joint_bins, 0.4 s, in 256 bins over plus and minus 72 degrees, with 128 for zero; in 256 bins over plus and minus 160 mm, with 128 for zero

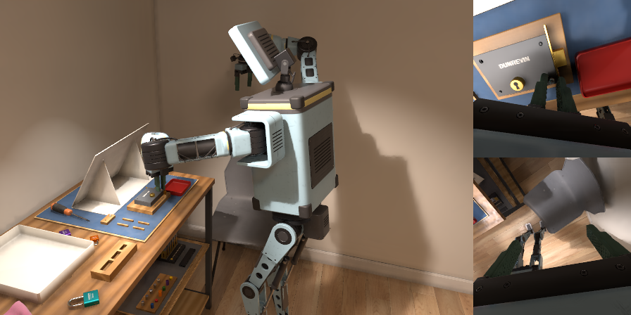R joints -15 137 32 92 131 -87 24, 436 -362 1259, 0 0 -100, 0 -100 0, 110. L joints 91 49 -99 100 -100 76 -140, 459 264 919, 1 1 -100, -23 -97 -1, 16. Torso joints 506. Base. Camera -604 1348 1728, 48 -78 -40, -84 -54 3

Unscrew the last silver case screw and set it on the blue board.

128 128 128 128 128 128 128 255 130 128 125 128 129 126 94 0 128 128 128 128
